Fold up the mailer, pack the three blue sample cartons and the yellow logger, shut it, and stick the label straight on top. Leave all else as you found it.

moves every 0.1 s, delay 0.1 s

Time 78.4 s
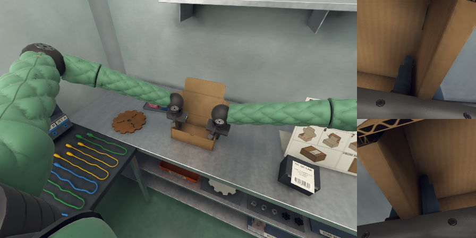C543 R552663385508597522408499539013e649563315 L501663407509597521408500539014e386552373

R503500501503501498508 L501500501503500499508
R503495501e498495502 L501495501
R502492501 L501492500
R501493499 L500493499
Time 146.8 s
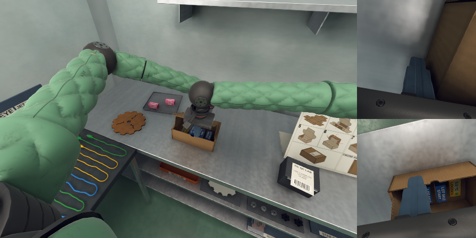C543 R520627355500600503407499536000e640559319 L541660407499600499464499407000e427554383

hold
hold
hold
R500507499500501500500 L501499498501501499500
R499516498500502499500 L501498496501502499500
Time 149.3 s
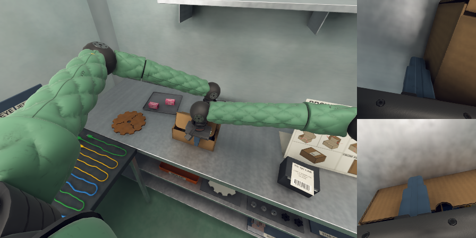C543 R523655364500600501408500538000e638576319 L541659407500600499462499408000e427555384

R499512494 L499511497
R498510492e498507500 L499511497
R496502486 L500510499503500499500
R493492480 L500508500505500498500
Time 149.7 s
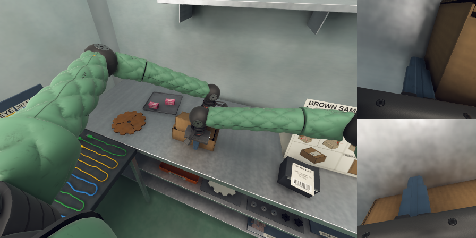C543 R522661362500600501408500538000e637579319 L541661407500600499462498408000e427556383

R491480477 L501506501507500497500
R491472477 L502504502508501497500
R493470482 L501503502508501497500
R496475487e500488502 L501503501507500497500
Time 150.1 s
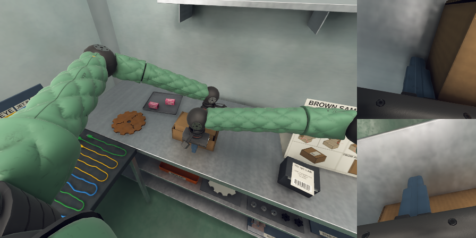C543 R519654354500600501408500538000e638576319 L542663408502600505462505408000e427556383

R498484494
L500502500
hold
hold
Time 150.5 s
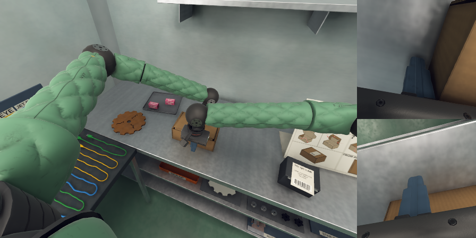C543 R518648351500600500408500538000e638572320 L542664408504599510462510408000e426556383

hold
R501499500 L500501501 B499500500
R501499502 L500501502 B497500500
R500498503 L500501504 B496500499
R500498503 L500501505e507502501 B495500499
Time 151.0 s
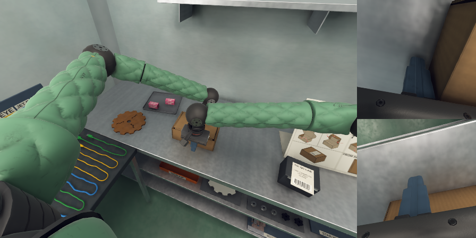C543 R518648351500600500408500538000e638572320 L542664409504599510462511408000e426556383

R501499505e499504500 L500500506e507503501 B494500499
R501499506500499500500e498501501 L500500507 B493500498
R501498508e496499502 L499500509 B491500498
R500499509e496502502 L499500510501500500500 B490500497
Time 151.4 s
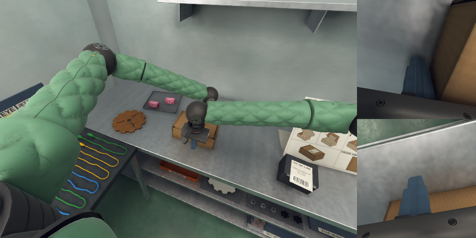C543 R518647354500600500407500538000e637572320 L542664412504599510462511408000e426556383

R500499509 L499500511501499500500 B489499497
R501499510 L499500512 B488499497
R502499512500499500500 L499500513 B487499497
R501498512 L499500514 B486500497
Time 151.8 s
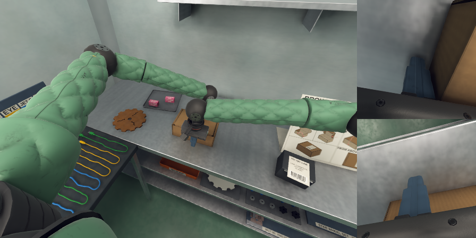C543 R518648358500600500407500537000e636572321 L541664416504599510463511408000e427556384

R500498513 L499500514502499499500 B486500497
R500499513501499500500 L499499515 B485499496
R501499515 L498500516501499500500 B484499496
R502499515 L499500517 B483499496
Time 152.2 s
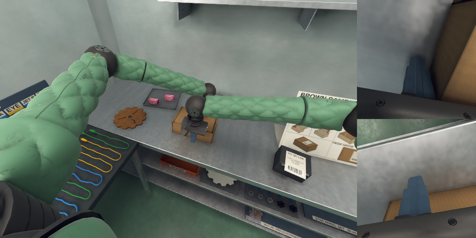C543 R518648364500600500407500536000e635572322 L541664422504599511464512407000e427557384

R501498515500499500500 L499499517501499500500e510508501 B483500496
R500499517 L499499518e511505501 B483499496
R500498516 L499499517 B483499496
R500498517500499500500 L498500517501499500500 B482499496
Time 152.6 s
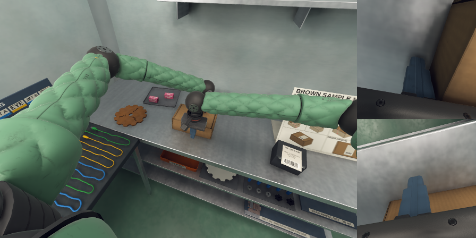C543 R518648371500600500406500535000e633572324 L540665430504599511465511407000e429558384

R501499516 L499500517 B482500495
R500499517501499500500 L498499517 B482499495
R501499516501499500500e492501505 L499499517501499499500 B482499496
R500499516e492501505 L499499517 B482499496
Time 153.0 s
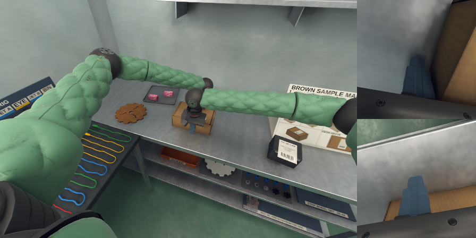C543 R518648379500600500406500534000e631572325 L539665437504599510466511407000e430559384

R500498516e492501505 L499499517501499500500 B482500496
R499497515500499500500 L498499517 B483500496
R500498515 L498499516502499500500 B484499496
R500498515 L498499516e514508501 B484499496
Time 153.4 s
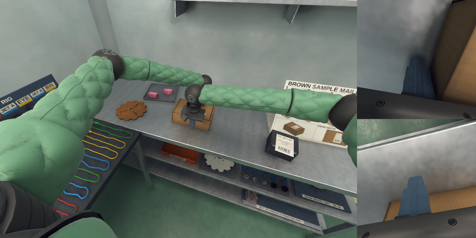C543 R518648385500600500405500533000e628570327 L538664445503599510467511406000e432561384

R501499514501499500500 L499499514501499500500e515509501 B485499497
R501499513 L499499513e513509500 B485500497
R500498512 L499499513e513511500 B486500496
R499498511500499500500 L498499512501499499500e514510501 B487500496
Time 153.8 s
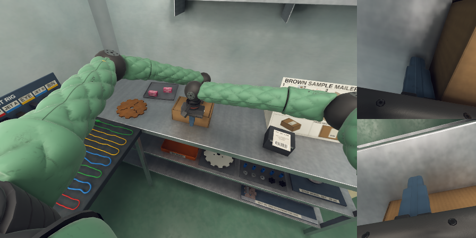C543 R518648392500600500405500532000e625571328 L538664451503599511468511406000e434561384

R500498510 L499499510e512511500 B488499497
R501499510 L499499510e512512500 B489499498
R501499508 L499499508e514511501 B490499498
R500499507 L499499507 B491500498
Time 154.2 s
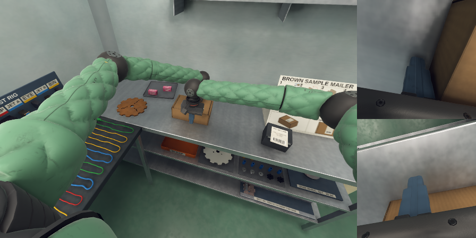C543 R518648396501600500405500531000e623570329 L537664456504599511469511405000e436562384

R500498506 L499499506501499500500 B493500498
R499498505 L499499505 B494500498
R500498504500499500500 L500499504 B495500499
R501499502 L501499503 B496500499
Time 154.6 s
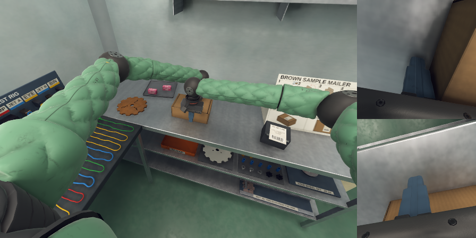C543 R518648399501600500405501531000e621571330 L536664459503599511470511405000e437563384

R501498501
L501499500
hold
R500499499
hold
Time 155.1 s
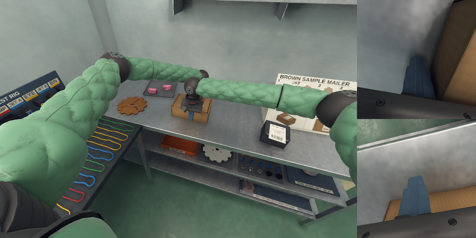C543 R518648400501600500405501530000e621571330 L536664460504599511470511405000e438563384

hold
hold
R507496494501498498500 L501490501497502501500
R514493488502495496510 L502480503493505502500
R524489479503490492508 L501466505493510503500
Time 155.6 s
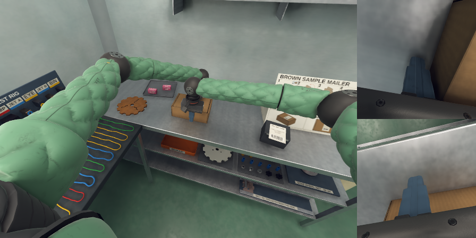C543 R519647399502600501404502528000e621570329 L537662460503600508468508406000e438563383

R530486472504487489511 L497457504494514503500e517492501
R534483468505485488500e522476489 L492450502496518502500e508487501
R536483467505485487510e523475487 L489450497499520501500e496484501
R536483469505485487500e523476487 L484462485500519500500e483487500
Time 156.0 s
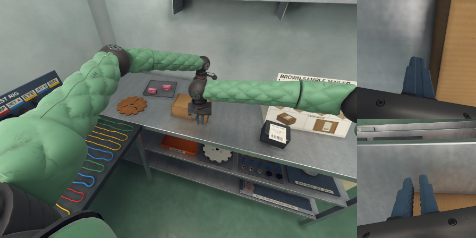C543 R531642388516598509402515510016e630561325 L534645462500600500449500414000e439557384

R535484470505485487505e522477485 L481475473500518500512e475490498
R536484469505485487500e523477483 L477488459500518501500e466494496
R536484469505485487504e522478482 L475495451500518501515e461496494
R537484470505485487500e523478481 L474499446499518500500e461498492
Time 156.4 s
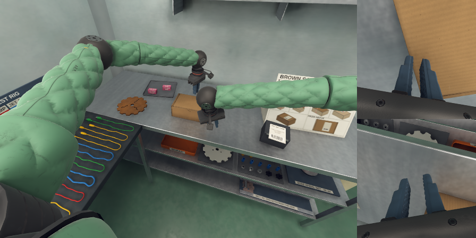C543 R546636376530593521406533492025e640550319 L526636450500600501428501431019e425549382

R537485471504485488505e523479479 L476501448499517500504
R538488473504486488500e522481478 L482509457499517500500
R540489476505486487500e524483476 L488518468500516501500
R541493479505485487500e523485475 L494521482499510501500
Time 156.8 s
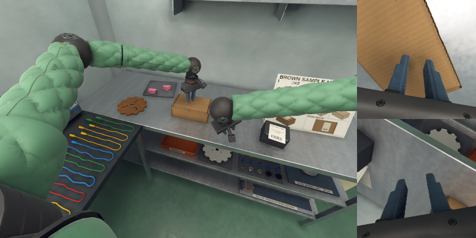C543 R562630365540585535417549476030e650540310 L518639432501600501413501450023e408546379

R542494481505485487500e523486473 L499516494499504500500
R544496482505485487500e526488469 L500512499
R544498484505486488500e526491467 L500506499
R544499486505486488500e528496464 L500502499
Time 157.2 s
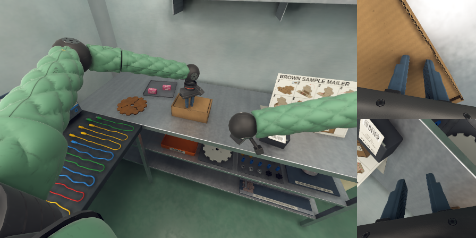C543 R579629358545574551434565463030e660533298 L516646429500600500410500456023e406550379

R545500486505485487500e536516454 L500500499
R544501487505485487500e543538443 L499491501500501501500
R545502487505485488500e545548431 L498481504500504501500
R544502488506486488500e538543430 L495475511500509500500
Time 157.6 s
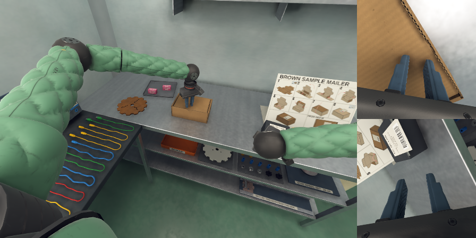C543 R597629353544562565455578456030e676538278 L516644430500600500410500457023e406550379

R541504490507487488500e529540434 L490477517500514500504
R534510498508490488500e519534453 L485482521500517500500
R527519506510493489500e510538469 L483487524500519500505e503504501
R519527515512496491500 L482489525500520500500
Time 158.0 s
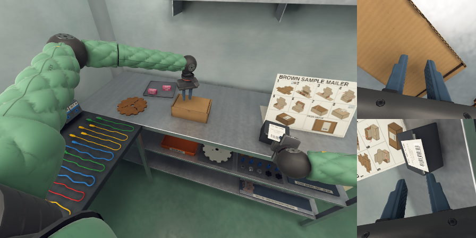C543 R613633352542547577476588459030e688554252 L512636437500600500403500476031e404547379

R514530518513499492500 L483488525500520500504
R508526516512500494500 L483488525500520500500
R504516511508500496500 L483487524500519500505
R501507505504500498500 L483486522501519500500
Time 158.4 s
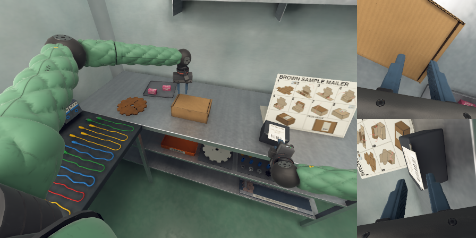C543 R618645358544530585486595473030e688567251 L505632448500600499400500505040e402547378

L484486521501519500500e507501502
R499498499 L487490517500515500500e510501503
L492493512500509500500
L495496506500505500500
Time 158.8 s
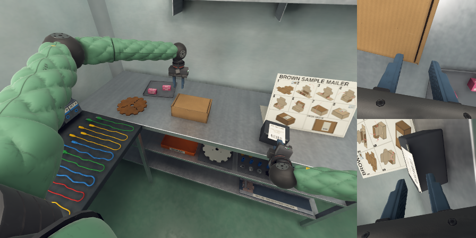C543 R619646359545528585487596475030e687569253 L500627456500600500404500528040e402546378

hold
hold
R499498499
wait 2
R503501510505499498500e496502512
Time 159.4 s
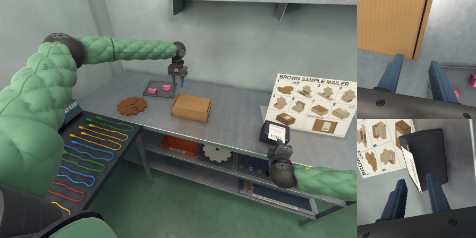C543 R619646359545528585487596475030e687569253 L499627457500600500405500531040e402546378

R508503521509499496494
R510503524508499496500
R510501520504500498490
R506499511
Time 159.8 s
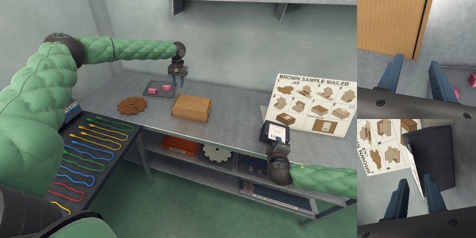C543 R622647366545518588491598484024e686571256 L499627457500600500405500531040e402546378

R502499504
hold
hold
R499498500500500500484
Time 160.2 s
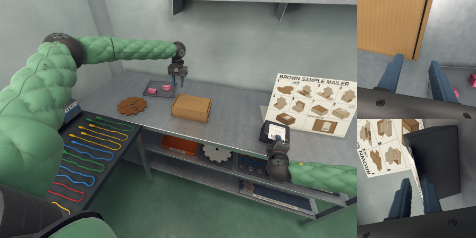C543 R623647369545518588492598485016e686571257 L499627457500600500405500531040e402546378

hold
hold
R499497499
R499493499
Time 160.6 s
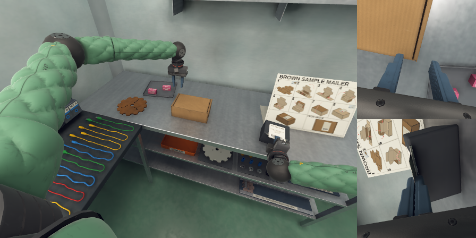C543 R623647369545517588492598485000e686571257 L499627457500600500405500531040e402546378

R499484499e501492501
R499476498e501488500
R498469497e502487497
R498467496e503486495
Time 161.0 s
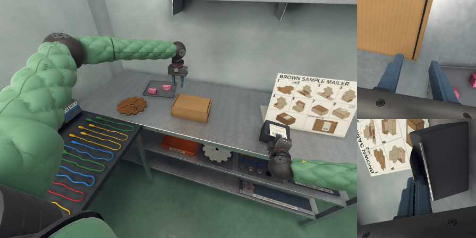C543 R623641369545518588492598485000e686568256 L499627457500600500405500531040e402546377

R499470496e503487495
R498478496
R498486497
R499495498
